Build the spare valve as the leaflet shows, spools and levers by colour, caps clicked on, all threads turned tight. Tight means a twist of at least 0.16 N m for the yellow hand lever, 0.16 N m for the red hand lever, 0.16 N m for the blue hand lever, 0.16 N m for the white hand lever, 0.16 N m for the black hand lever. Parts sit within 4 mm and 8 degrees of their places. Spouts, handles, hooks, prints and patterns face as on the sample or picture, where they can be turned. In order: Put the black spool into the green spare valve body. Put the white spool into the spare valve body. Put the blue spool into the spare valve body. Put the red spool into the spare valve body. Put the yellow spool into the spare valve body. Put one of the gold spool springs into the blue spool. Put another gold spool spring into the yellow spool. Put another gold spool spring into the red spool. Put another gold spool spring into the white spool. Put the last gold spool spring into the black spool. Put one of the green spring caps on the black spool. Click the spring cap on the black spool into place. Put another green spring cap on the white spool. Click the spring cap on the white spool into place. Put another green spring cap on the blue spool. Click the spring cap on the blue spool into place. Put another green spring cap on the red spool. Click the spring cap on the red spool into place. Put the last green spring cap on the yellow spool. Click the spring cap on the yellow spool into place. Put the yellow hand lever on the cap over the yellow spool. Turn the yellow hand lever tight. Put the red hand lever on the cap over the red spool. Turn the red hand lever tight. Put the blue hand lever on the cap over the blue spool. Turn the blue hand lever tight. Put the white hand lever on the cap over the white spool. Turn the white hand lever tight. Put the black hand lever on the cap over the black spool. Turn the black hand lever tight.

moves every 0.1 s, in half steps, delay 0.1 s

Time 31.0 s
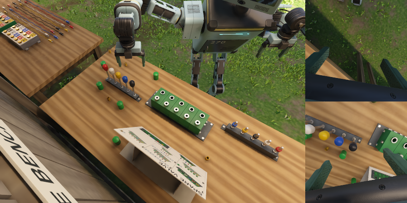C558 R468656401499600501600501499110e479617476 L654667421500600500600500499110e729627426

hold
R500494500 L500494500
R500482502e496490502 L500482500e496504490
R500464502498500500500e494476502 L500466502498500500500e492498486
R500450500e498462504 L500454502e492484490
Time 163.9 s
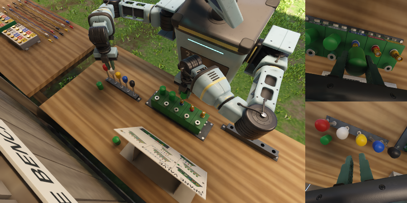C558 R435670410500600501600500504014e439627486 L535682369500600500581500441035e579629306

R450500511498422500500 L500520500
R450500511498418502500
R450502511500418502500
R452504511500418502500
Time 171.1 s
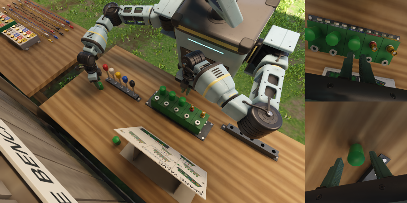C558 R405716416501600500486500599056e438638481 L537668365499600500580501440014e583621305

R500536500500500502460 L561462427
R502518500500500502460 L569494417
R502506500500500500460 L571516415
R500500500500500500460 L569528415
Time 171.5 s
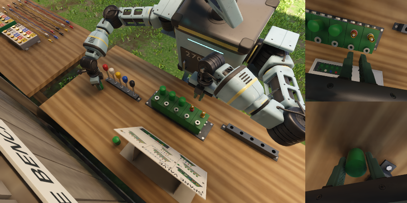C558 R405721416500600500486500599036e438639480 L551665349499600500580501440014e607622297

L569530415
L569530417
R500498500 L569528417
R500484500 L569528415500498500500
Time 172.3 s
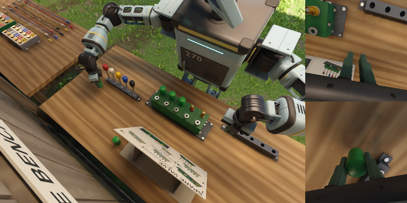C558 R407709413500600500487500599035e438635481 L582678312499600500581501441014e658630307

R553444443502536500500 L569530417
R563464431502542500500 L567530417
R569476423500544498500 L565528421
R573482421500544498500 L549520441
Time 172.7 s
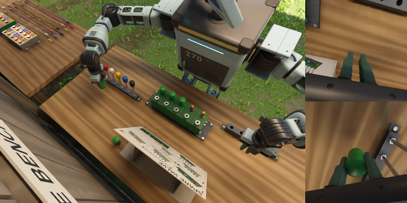C558 R419700401500600500512500599035e437635477 L596684297500600500581501441014e669631313

R573482421500542500500e487502434 L533512463
R573482421500542500500 L514506482
R573482423500542498500 L504502494
R575482423500544498500
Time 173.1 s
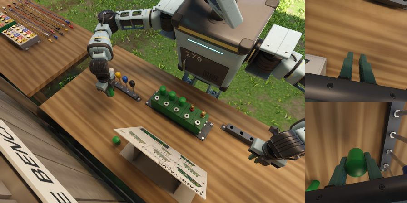C558 R437696382500600500546500589035e434636459 L602686289500600500580500441014e673630317

R575482425500544500500
R581482431500544500500
R587482439500544498500e509498422
R593482452500546498500
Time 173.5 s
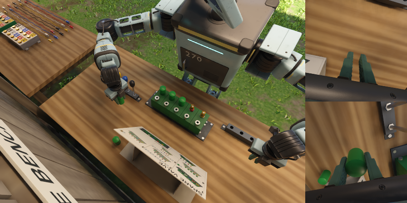C558 R452692369500600500570500572035e434638446 L602686289500600500581500441014e673630317

R599480462500546500500
R604484474502546500500
R606482482502544500500
R606484490500542498500
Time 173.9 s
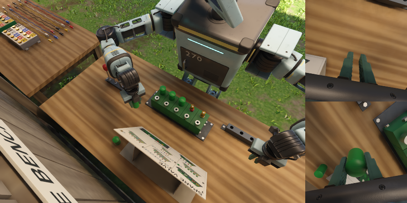C558 R474688361499600500590500544035e437638431 L602686289500600500581500441014e673630317

R608484496500542498500e523498438
R608484498502544500500e527496434
R606484498502544500500e535498431
R608484496500542498500
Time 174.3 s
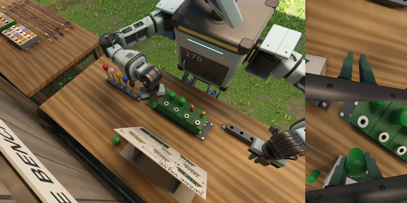C558 R497685360499600500599501513035e443638417 L602686290500600500581500441014e673630317

R608484496500542498500
R608484498502544500500
R606484498502544500500
R606484496500542500500
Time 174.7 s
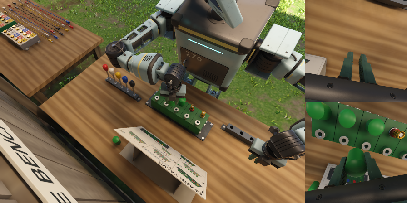C558 R520681360500600500598500482035e453638401 L602686289500600500581500441014e673630317

R606486496500542500500
R594500498500542500500
R576516499500542500500
R546526501500532498500
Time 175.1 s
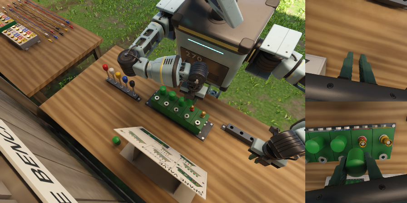C558 R544681359499600500586501448035e472638384 L602686289500600500581500441014e673630317

R518530500500520498500e512512494
R502520500500510500500
hold
hold
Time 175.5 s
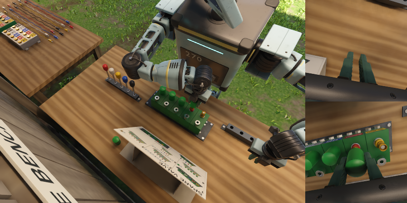C558 R546685359500600500580500440035e474640384 L602686289500600500581500441014e673630317

R500500500
R500502500
R500508500502500498500
R498518500
R498536502
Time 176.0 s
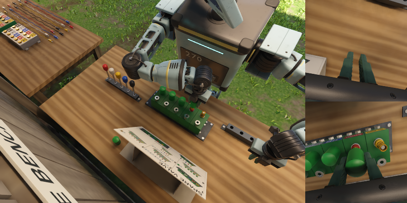C558 R546686359500600501580500440035e474641384 L602686289500600500581500441014e673630317

R500548502
R500544500
R500534500
R500526500
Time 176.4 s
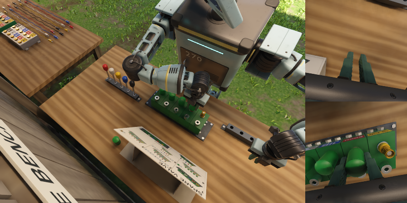C558 R546695359501600501580500440035e473646385 L602686289500600500581500441014e673630317

R500518500
hold
R500502500
hold
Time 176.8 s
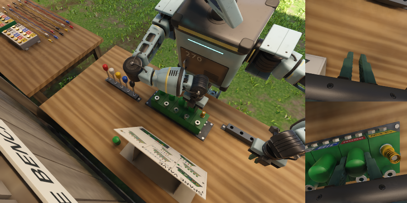C558 R546699359501600501580500440035e474648386 L602686290500600500581500441014e673630317

hold
R500502500500500500512
hold
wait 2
R500492500
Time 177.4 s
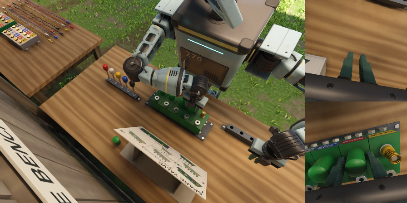C558 R546699359501600501580500440047e474648386 L602686289500600500581500441014e673630317

R500482500
R500466500
R500450500
R500448500500500502500
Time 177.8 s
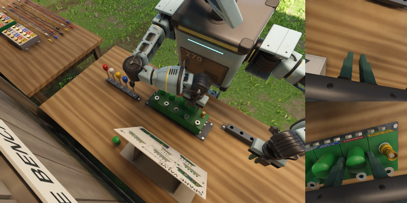C558 R546694359501600501580500440047e473645385 L602686289500600500581500441014e673630317

R502460502
R502476500
R500490500
hold
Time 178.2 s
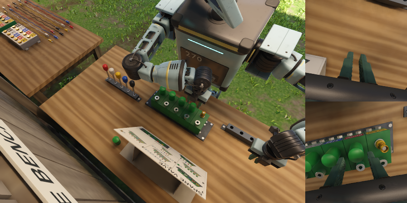C558 R546686359500600501580501440047e474641384 L602686289500600500581500441014e673630317

hold
R500500500498500500467
hold
hold
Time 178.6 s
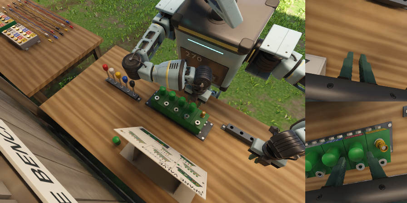C558 R546686359500600500580500440036e474641384 L602686289500600500581500441014e673630317

hold
hold
hold
R500506500
R500516500
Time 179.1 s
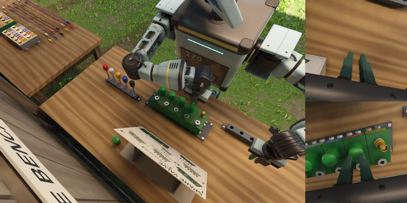C558 R546686359500600500580500440014e474641384 L602686289500600500581500441014e673630317

R500522500
R500522500
R500522500
R500528500
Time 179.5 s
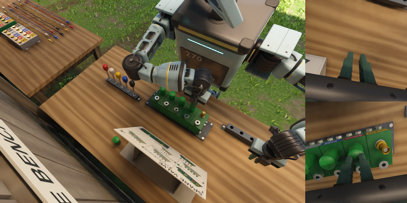C558 R546689359500600500580500440015e474643384 L602686290500600500581500441014e673630317

R500532500
hold
hold
hold
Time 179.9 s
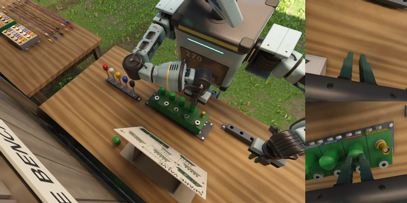C558 R546689359499600499580500440015e474643384 L602686290500600500581500441014e673630317

hold
R500514500e498500502
R498492500
R494450500
R488408498e488432498
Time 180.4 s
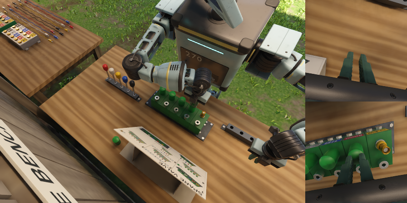C558 R546687359500600500580501440014e473640384 L602686289500600500581500441014e673630317

R468402495498494500500e474412508
R446418491498486502500e462430523
R426442487496476502500
R412464483492466504500e441464549
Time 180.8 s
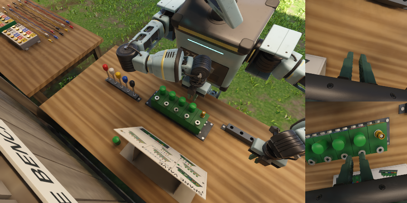C558 R539670358499600499583500444014e469627386 L602686290500600500581500441014e673630317

R400488482490462504500e433470561
R392498480490460504500e433488569
R388504474490460504500e437508571
R388506470488462504500e447514567
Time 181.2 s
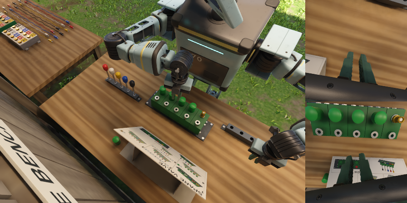C558 R515665354498600491596500473014e451623403 L602686290500600500581500441014e673630317

R393506464488462502500e455516563
R393504460488460502500e463514557
R397504456488460502500e473514548
R397506452490462500540e481516536
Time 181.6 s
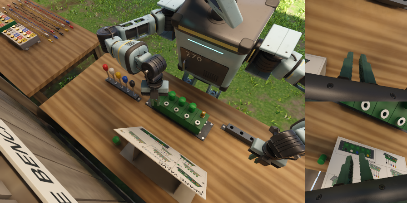C558 R492666346500598482600500502014e443626415 L602686289500600500581500441014e673630317

R399504448490462500540e488512526
R401506448488462500540e492512516
R403504448488462498526e496512508
R403506450488460496500e502512496
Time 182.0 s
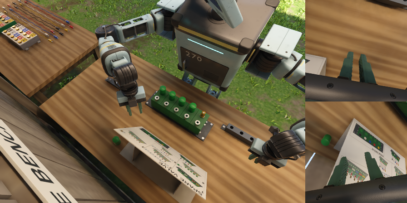C558 R472667336506597477596500526044e441628419 L602686289500600500581500441014e673630317

R409514452490460496500
R419528457490462498500
R433552463492468498500
R446572471494478498500
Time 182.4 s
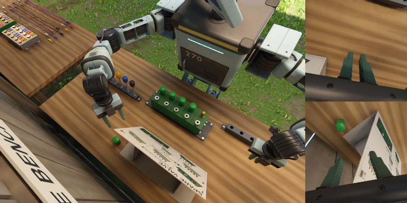C558 R450671325518595474583499556056e444633414 L602686289500600500581500441014e673630317

R464594479
R480606488
R494610496e512546494
R500604500e510542498
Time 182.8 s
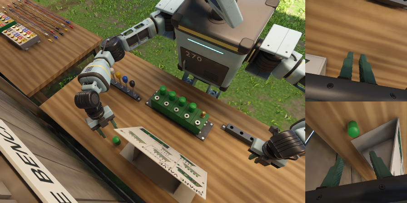C558 R443689321521594474579499561056e446640411 L602686289500600500581500441014e673630317

R502582500
R502552500
R500524500
hold
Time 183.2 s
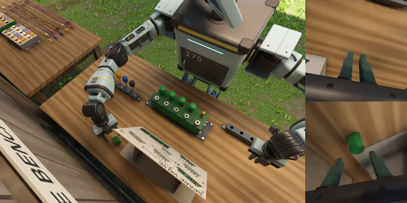C558 R443707321521594473579499561056e449648410 L602686289500600500581500441014e673630317

hold
hold
R506510498500498500500
R512524496
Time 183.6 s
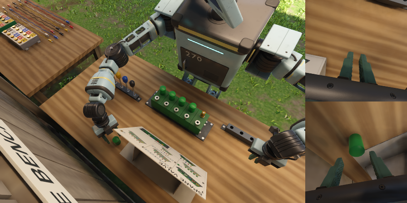C558 R443708321521594473579500562056e449649410 L602686289500600500581500441014e673630317

R510546498
R504558500
R500552500
R500534500
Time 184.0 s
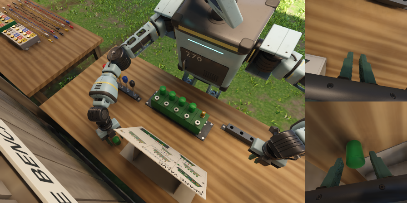C558 R445719320522594474578499562056e452654408 L602686289500600500581500441014e673630317

R500516500
hold
R500502500
R500502500500500502460
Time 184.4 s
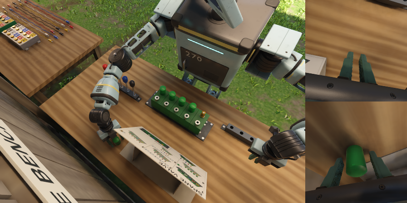C558 R445721320522594473578500562056e453655408 L602686289500600500581500441014e673630317

R500500500500500502460
R500498500500500500460
R500500500500500500464
R500498500
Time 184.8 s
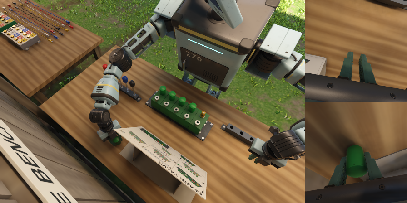C558 R445721320521594473578500562035e453655408 L602686289500600500581500441014e673630317

R500484506
R502464514
R512440530500504498500e461472547
R521424548500508498500e451464567
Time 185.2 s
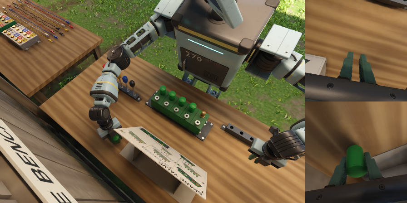C558 R445716322520594473579500562035e450654411 L602686289500600500581500441014e673630317

R535424563500512498500e451468581
R547434573500514498500e457474583
R553440577502516498500e465476581
R555438575502516498500e475474574
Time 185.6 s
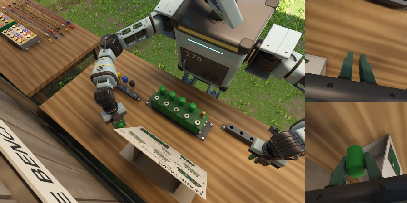C558 R453700337518594471584501554035e440647427 L602686289500600500581500441014e673631317

R559440573500516498500e481474564
R565444567500516498500
R575452561502518498500
R585452549502520500500
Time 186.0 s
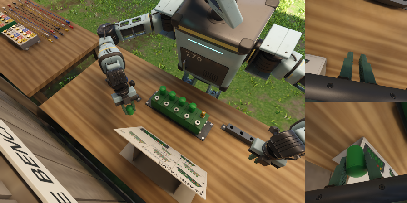C558 R469687354514594468591500541035e435641443 L602686290500600500581500441014e673630317

R595460538502520500500 L500500500
R604468528502520498500
R608478516500518498500
R608486502500518500500e519496418
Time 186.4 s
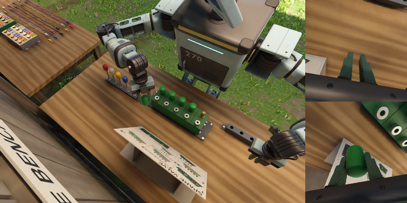C558 R491680360509594467596500526035e436639437 L602686290500600500581500441014e673630317

R608494492502518500500e530498398
R610500484502516500500e544502389
R610504480502516498500e556508387
R608504478500516498500e568506387
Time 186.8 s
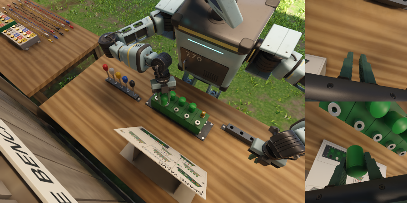C558 R511679358505594467599500516035e442639419 L602686290500600500581500441014e673630317

R606506478500516500500e578508393
R608504478500516500500e588506399
R608502478500516500500
R606506480500516500500
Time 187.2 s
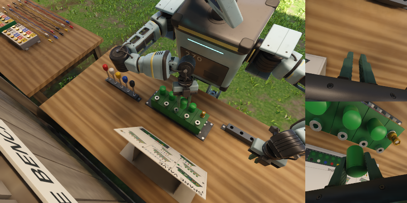C558 R538681353500594466600500501035e464641391 L602686290500600500581500441014e673630317

R606504478500516500500
R598506480500516500500
R568514487500512500500
R536520495498508498500
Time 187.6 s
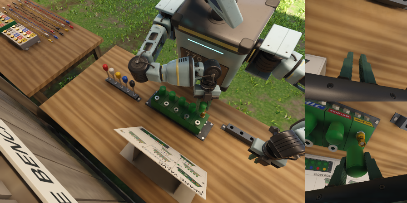C558 R558682348496594467599501490035e484642379 L602686289500600500581500441014e673630317

R512516498
hold
hold
hold
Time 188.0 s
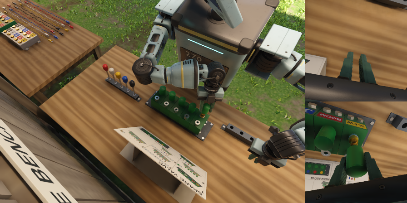C558 R559685348497594466599499488035e486644378 L602686290500600500581500441014e673630317

R500502500502500502500
R500508498504500502500
R500516498506500500500
R500524500
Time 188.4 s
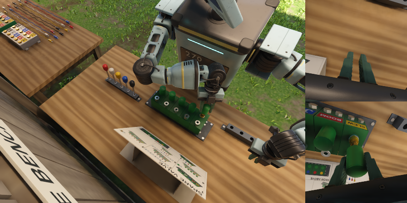C558 R559686348496595468599501488035e486644378 L602686290500600500581500441014e673630317

R500538500
R500548500e498516506
R500540500
R498528500
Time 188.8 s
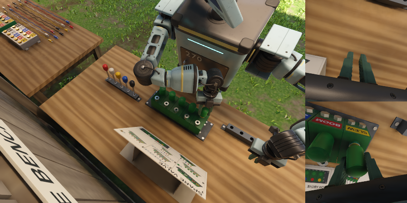C558 R559694348496595469599501489035e486648379 L602686290500600500581500441014e673630317

R498520500
R500514500
hold
R500502500
